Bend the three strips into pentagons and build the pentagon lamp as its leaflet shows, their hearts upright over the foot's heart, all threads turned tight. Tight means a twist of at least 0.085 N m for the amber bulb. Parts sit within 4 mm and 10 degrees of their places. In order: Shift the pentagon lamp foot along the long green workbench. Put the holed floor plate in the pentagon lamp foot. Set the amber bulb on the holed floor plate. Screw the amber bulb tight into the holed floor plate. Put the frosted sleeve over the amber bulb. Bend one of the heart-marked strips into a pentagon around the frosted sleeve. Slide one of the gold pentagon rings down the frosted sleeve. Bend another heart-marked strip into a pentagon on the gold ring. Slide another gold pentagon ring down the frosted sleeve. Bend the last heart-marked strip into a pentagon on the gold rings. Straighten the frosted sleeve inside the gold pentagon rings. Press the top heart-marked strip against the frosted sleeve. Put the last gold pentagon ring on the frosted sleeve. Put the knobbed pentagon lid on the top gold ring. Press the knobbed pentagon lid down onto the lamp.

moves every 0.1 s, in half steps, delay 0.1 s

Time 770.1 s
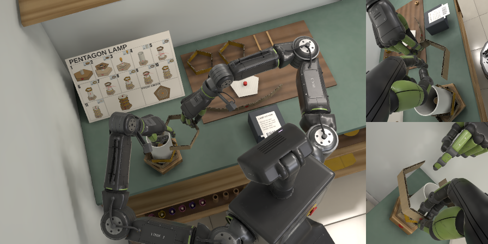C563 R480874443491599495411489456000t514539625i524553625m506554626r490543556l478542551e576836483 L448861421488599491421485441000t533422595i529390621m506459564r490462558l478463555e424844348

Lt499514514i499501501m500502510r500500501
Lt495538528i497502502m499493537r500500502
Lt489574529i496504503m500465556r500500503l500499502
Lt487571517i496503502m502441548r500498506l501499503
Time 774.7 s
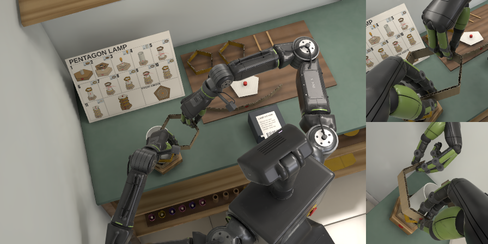C563 R480874442491599495411489456000t515539625i524553625m506554626r490543556l478542551e576837483 L462871421536593508509505401000t515462624i524446625m506446625r490460565l478461559e421853324

Rt503514496i498494498m500494497 Li498507498r500500497l501499497
Rt501504499i499498499m500498499 Lr500500497l501500497
Rt500499500i500501500m500501500 Lt501487495
Rt500497500i500503500m500503500 Lm499507496r500500497l500500498
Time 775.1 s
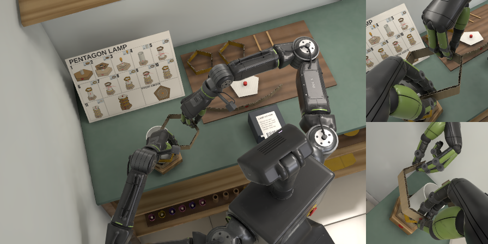C563 R480874442491599495411489456000t515539625i524554625m507554626r490543556l478542551e576837483 L462871421536593508509505401000t515461624i523447626m507446625r490460561l479460555e421853324

Rt500494500i500505500m500505500
Rt500494499i500507500m500506500r500498504l500499501 Lr500499497l500500498
Rt500496499i500504500m500504500r500499504l501498505
Rt500499499r500498507l500498504 Lm499506497r500499498l500499498
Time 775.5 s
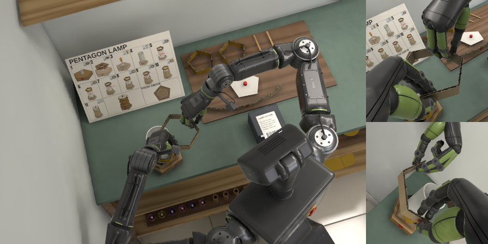C563 R480874442491599495411489456012t515533625i524560625m506560626r490541558l478541551e576837483 L462871421536593508509505401000t515461624i523447626m506447625r490459559l479460553e421853324

R502492499t500499500i499502500m500502500
R502470499r500499505l501498503
R508448502r500500502l501499503 Lr499499499l500499499
R526448512r500500502
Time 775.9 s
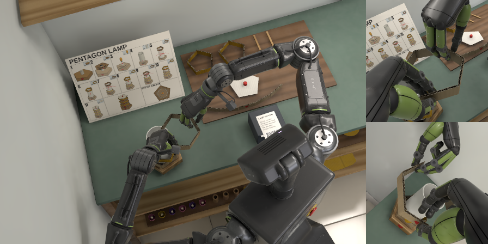C563 R480868443491599495411489456016t515532625i523562625m506562626r490540565l479538557e576835483 L462871421536593508509505401000t515461624i523447626m505447625r490459557l478459552e421853324

R539462518
R528480510l500500501
R510494503
Rl500501501
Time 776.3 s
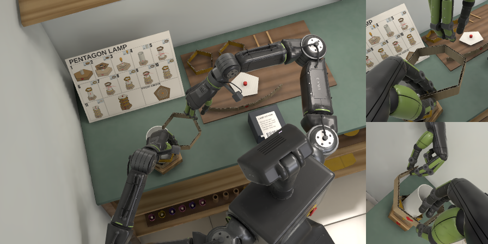C563 R486863445490599495411489456016t515531625i523562625m506563626r490540566l479538558e581834483 L462871421536593508509505401000t515461624i523447626m505447625r490458556l478459551e421853324

hold
Rl500501501
hold
R505496497 L502498499
